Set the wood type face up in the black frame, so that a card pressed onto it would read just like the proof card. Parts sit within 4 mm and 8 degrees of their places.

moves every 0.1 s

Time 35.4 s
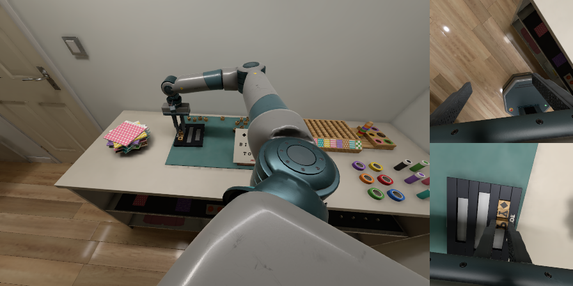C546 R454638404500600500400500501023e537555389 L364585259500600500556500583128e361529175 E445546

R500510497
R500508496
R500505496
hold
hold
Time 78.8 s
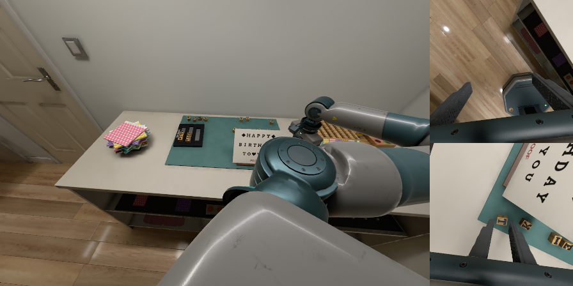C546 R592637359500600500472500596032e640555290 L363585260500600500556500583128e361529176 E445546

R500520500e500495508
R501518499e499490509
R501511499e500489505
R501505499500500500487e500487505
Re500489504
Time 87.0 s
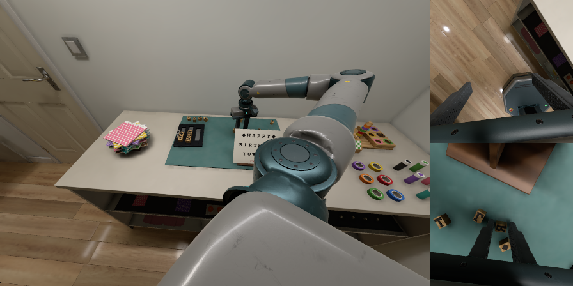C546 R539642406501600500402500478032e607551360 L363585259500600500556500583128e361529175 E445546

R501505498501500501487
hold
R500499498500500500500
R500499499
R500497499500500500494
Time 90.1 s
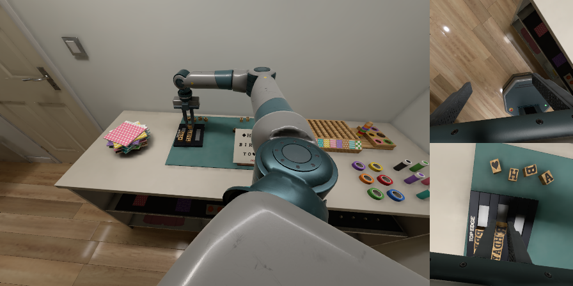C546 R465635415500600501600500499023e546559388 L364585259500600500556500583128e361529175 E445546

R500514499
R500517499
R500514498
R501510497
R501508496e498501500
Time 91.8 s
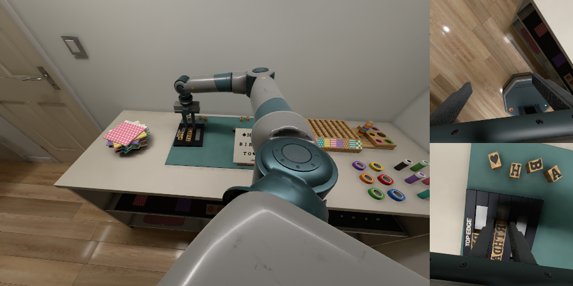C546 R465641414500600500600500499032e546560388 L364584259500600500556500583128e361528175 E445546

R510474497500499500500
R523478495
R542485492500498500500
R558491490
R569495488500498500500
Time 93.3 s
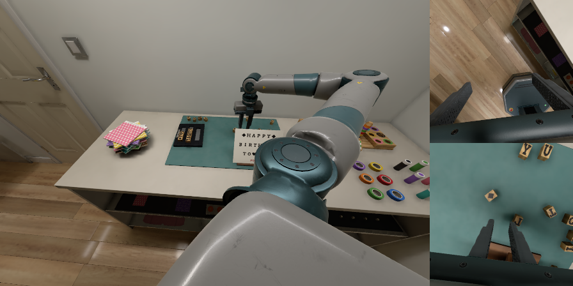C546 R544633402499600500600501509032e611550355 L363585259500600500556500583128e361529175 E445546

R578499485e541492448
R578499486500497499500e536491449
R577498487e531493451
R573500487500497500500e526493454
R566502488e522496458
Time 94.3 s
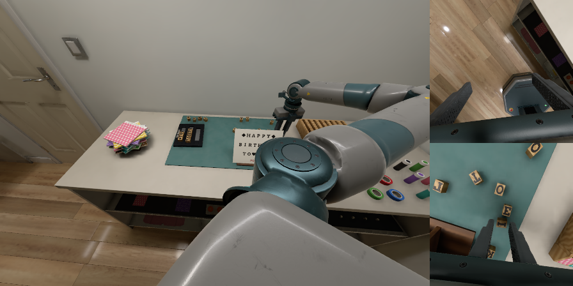C546 R589636396500600500599500515032e631547324 L363585259500600500556500583128e361529175 E445546

R501499499
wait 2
R500508499
R500516500500499500500
R500519500
R500517500
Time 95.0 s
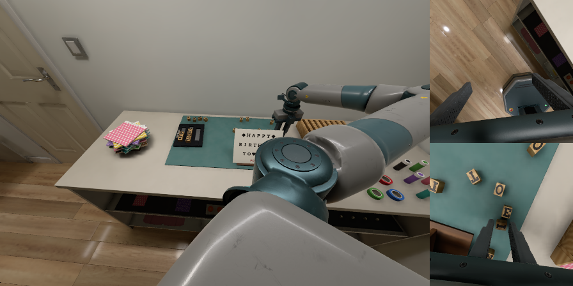C546 R589640396500600500599500515032e630547326 L363585259500600500556500583128e361529175 E445546

R500510499
R500505498500500500487
hold
hold
R500499499
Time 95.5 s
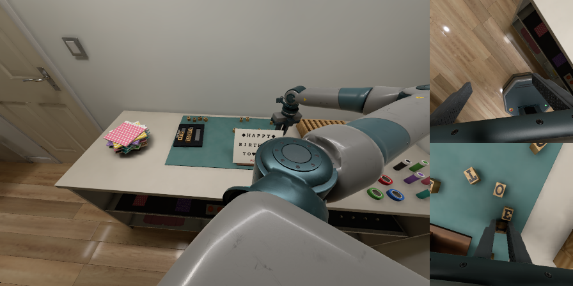C546 R589643396500600500599500515023e630548327 L363585259500600500556500583128e361529175 E445546

R500497499
R500486499501500500494
R499474499e502497495
R490468501
R477470503500501500500
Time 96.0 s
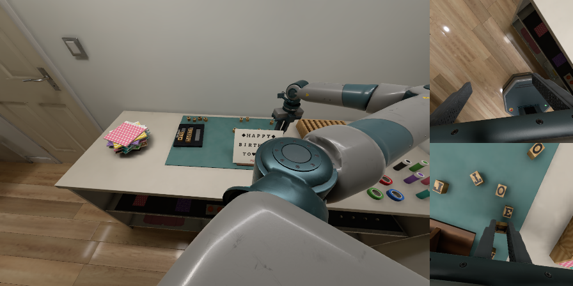C546 R587636396500600501599500515023e631547325 L363585259500600500556500583128e360529175 E445546

R459479507
R443487511499502500500e481502538
R432494514499503500500e474506548
R426497514500503500500e469509552
R423498514500503500500e463508555
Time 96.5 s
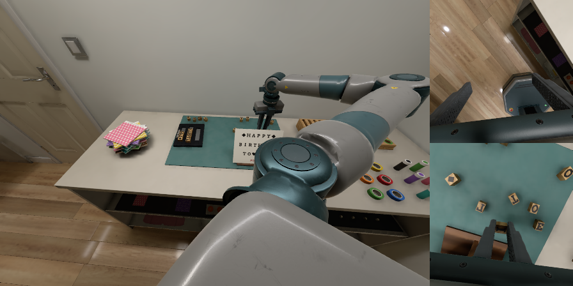C546 R562632401501600500599499512023e623547340 L363585259500600500556500583128e361529175 E445546

R423498514501503501500e459508554
R423498514500503501500e455510554
R423499515e451511552
R422498515500503501500
R422499515501503500500
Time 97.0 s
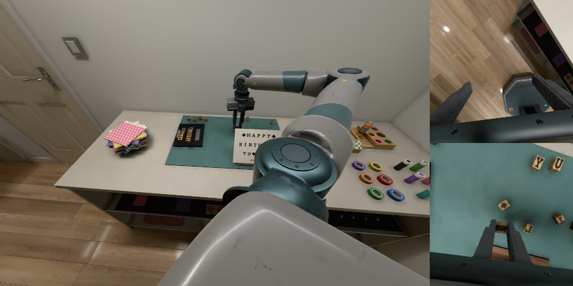C546 R529631408500600499600500507023e604551362 L363585259500600500556500583128e361529175 E445546

R422498514501503500500
R422498514501503500500
R423499514
R423499514501503501500
R423499514501503501500e428506531
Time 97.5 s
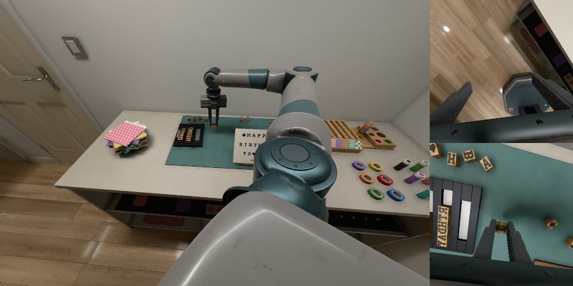C546 R497631414500600500600500503023e577556379 L363585259500600500556500583128e361529175 E445546

R423498514501503501500
R427499514
R434501512501502500500
R449505509501502500500
R463508506
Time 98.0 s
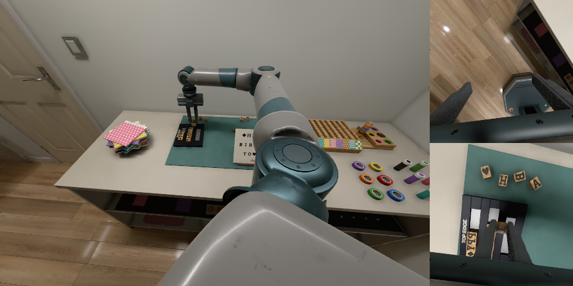C546 R469633419501600500600499500023e549558388 L364585259500600500556500583128e362529175 E445546

R480507503501501501500
hold
hold
hold
hold
hold
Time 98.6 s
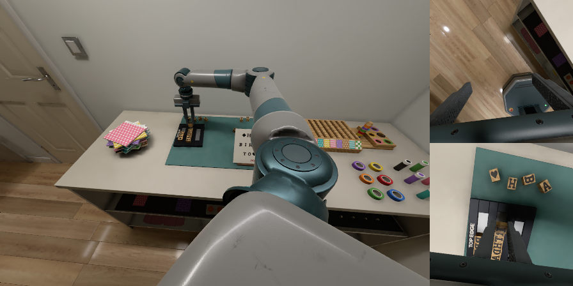C546 R465634420500600500600500499023e545559388 L364585259500600500556500583128e361529175 E445546

R500507499
R500514499
R501517499
R501514499
R501511497
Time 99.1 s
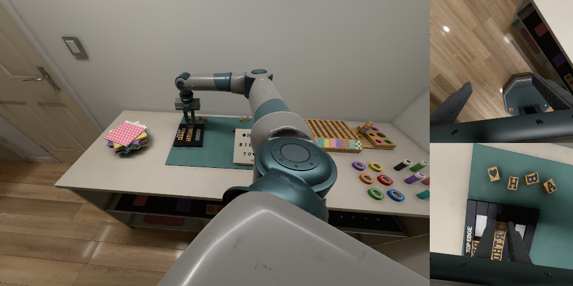C546 R465640420500600500600500499023e544561388 L364585259500600500556500583128e361529175 E445546

R500508495
hold
R500501497
hold
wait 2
R500499499500500500510
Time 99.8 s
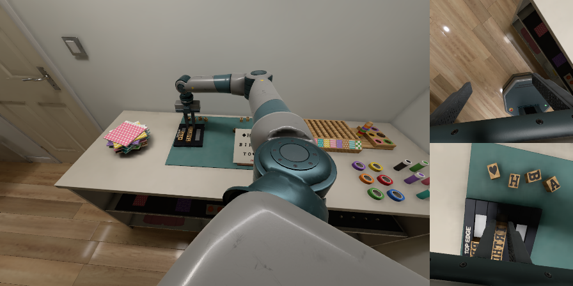C546 R465642419500600500600500499023e544562388 L364585259500600500556500583128e361529175 E445546

R500499499500500500509
hold
hold
R501492499
R501482498
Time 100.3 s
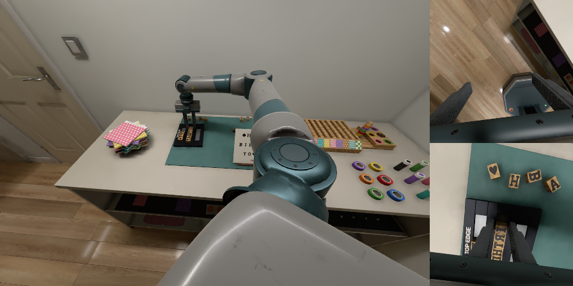C546 R465642419500600500600500499032e544562388 L364585259500600500556500583128e361529175 E445546

R507475498500502500500
R517476498500504500500
R535482498500507500500
R553488497500511500500
R569492496500514500500
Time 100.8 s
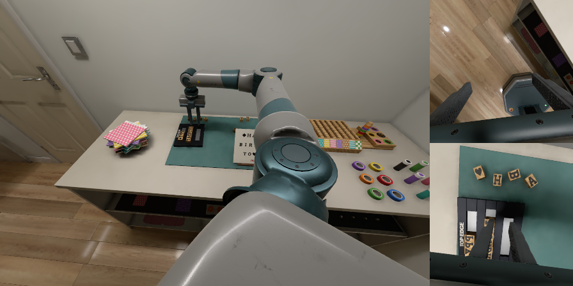C546 R475634419500600500600500492032e554559387 L364585259500600500556500583128e362529175 E445546

R578496495500516500500
R582498495500517500500
R583499495499517500500
R583498495499517500500
R583498495499517499500
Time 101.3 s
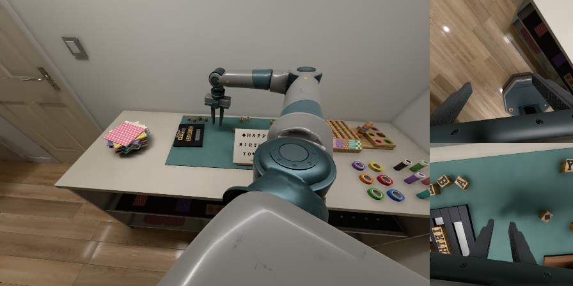C546 R508633418499600500595501468032e583555377 L363585259500600500556500583128e361529175 E445546

R583498495500518499500e555489466
R583499495500518499500e553491463
R584499495500518500500e550491460
R584499495500517500500e546491459
R581500495500517500500e540492461
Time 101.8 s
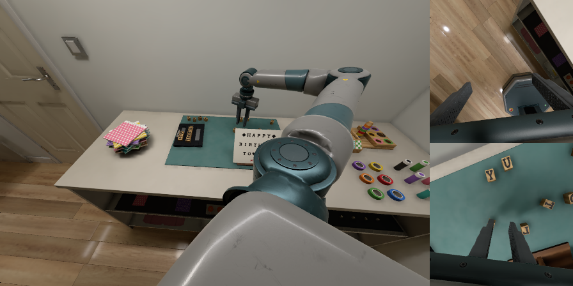C546 R543633417500600500583500445032e606550360 L363585259500600500556500583128e361529175 E445546

R575501496500515500500e533494465
R563503496500513500500e524496473
R548506497500510500500
R531507497500507499500
R517505498
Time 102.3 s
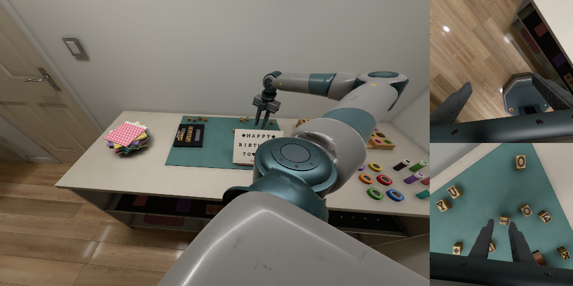C546 R568636416499600500572500431032e617549348 L363586259500600500556500583128e360529175 E445546

hold
hold
hold
R500507499
R500515499
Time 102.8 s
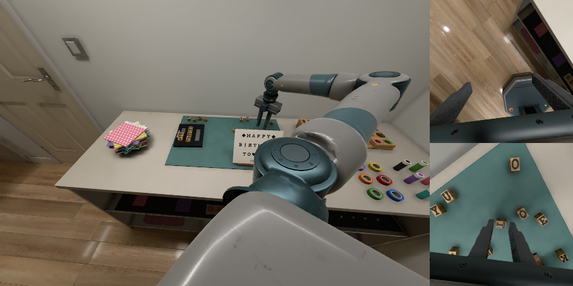C546 R570638416500600500571500430032e617549348 L363586259500600500556500583128e361529175 E445546

R500519499
R500516499
R500509499
R500504498500500501487
hold
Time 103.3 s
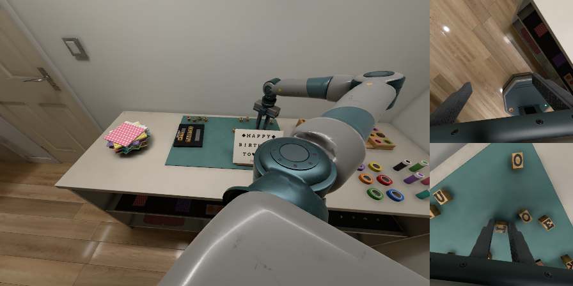C546 R570643416500600500571500430023e616549349 L363586259500600500556500583128e361529175 E445546

R501499499
hold
R501497499
R500487499500500500494
R498475499500502500500e503501496
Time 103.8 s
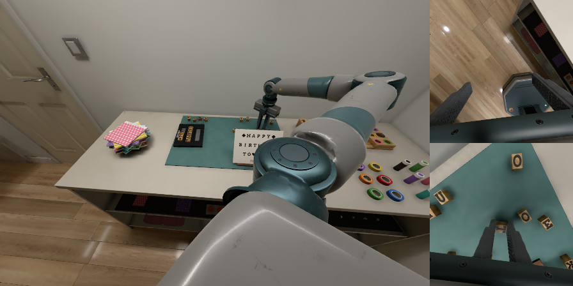C546 R570641416500600500571500430023e616549349 L363586259500600500556500583128e361529175 E445546

R490468499500508500500
R478470499500516500500
R460478499500528499500
R446487500500539499500
R435494501500547500500
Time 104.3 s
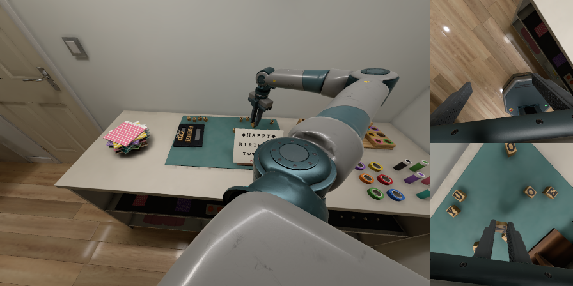C546 R556631416500600500543500410023e613548353 L363585259500600500556500583128e361529175 E445546

R429497500500551501500
R426498500500553501500
R426498500500554501500
R426499500500554500500
R426499500501555500500
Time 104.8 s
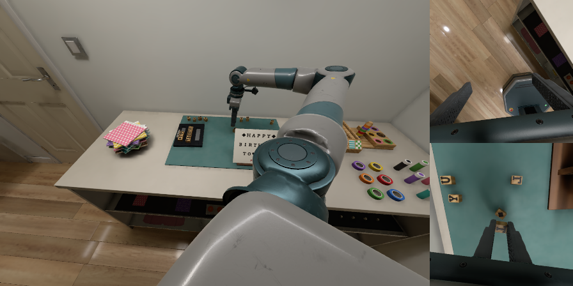C546 R525631417500600500467500405023e597551368 L363585259500600500556500583128e361529175 E445546

R426499500501554500500
R426498501501554501500
R426498501501554501500e441509531
R427499500500554501500e438508528
R430499500500551501500e439506524
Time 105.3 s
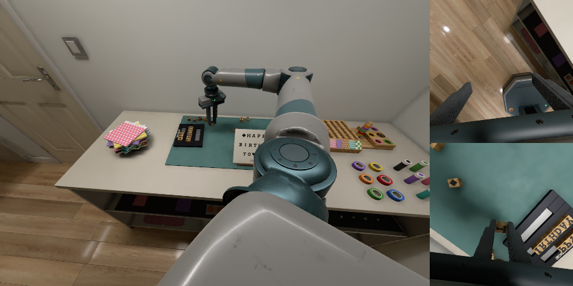C546 R494632417500600500410500457023e574556381 L363585259500600500556500583128e361529175 E445546

R437502500501547500500e444506519
R451505500501537500500
R465508499501527500500
R480507499501515501500
hold
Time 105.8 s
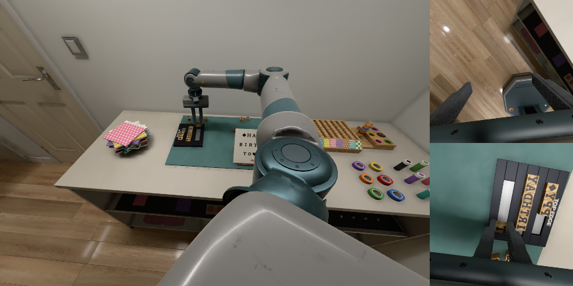C546 R477634417500600500400500500023e557558386 L364585259500600500556500583128e361529175 E445546

R498500499500502501500
hold
hold
hold
R500507499
R500514499
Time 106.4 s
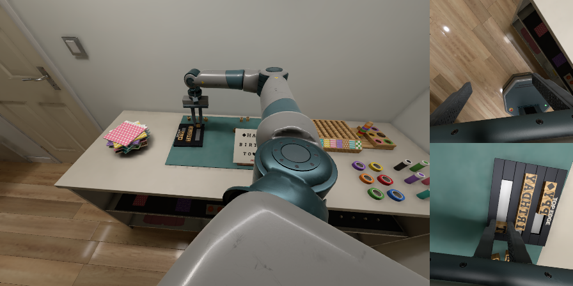C546 R476635417499600500400499501023e556559386 L364585259500600500556500583128e361529175 E445546

R501517499500501499500
R500514499
R500510500
R500508501
R501505501
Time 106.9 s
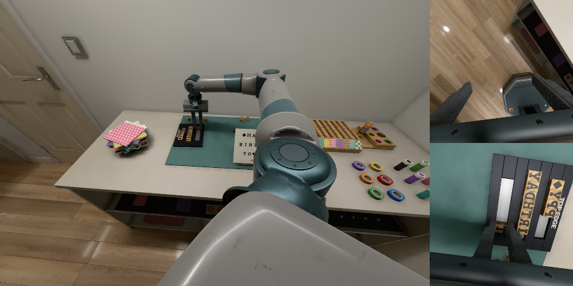C546 R476641417500600500400500501023e555561386 L364585259500600500556500583128e361529175 E445546

hold
hold
hold
R501500500501500500510
R501500500501500500509
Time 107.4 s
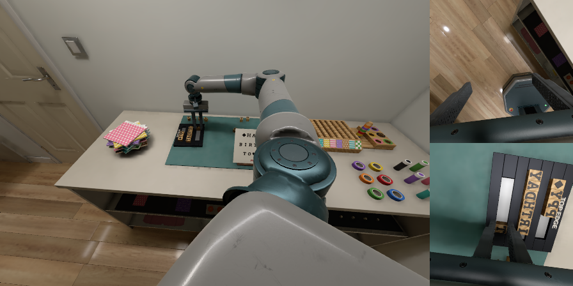C546 R477642418500600500400500501033e555561387 L364585259500600500556500583128e361529175 E445546

hold
hold
R500496498
R500487498
R502478499500499500500
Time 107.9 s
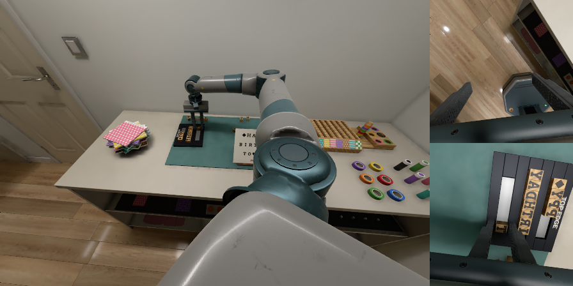C546 R477641418500600500400500501032e555561386 L364585259500600500556500583128e361529175 E445546

R511475501500497500500
R525478502500494500500
R544485505500489500500
R561490507500485500500
R574495509500481500500
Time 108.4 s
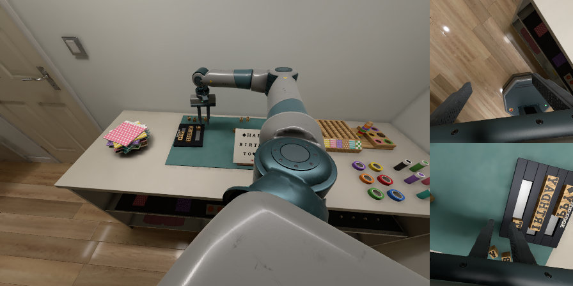C546 R489633420500600501400500490032e566557384 L364585259500600500556500583128e361529175 E445546

R580497510500480500500
R582498510500479500500
R582498510499479499500
R583498511500479499500
R583498511500479499500
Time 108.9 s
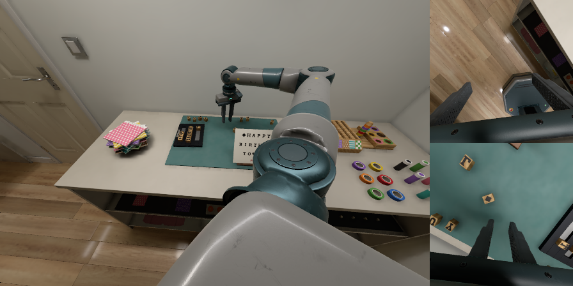C546 R522633425500600500408500461032e589553373 L363585259500600500556500583128e361529175 E445546

R584499511500479500500
R583499510500479500500e536493473
R584498510500479500500e532496474
R583498510500479500500
R583498511500478499500
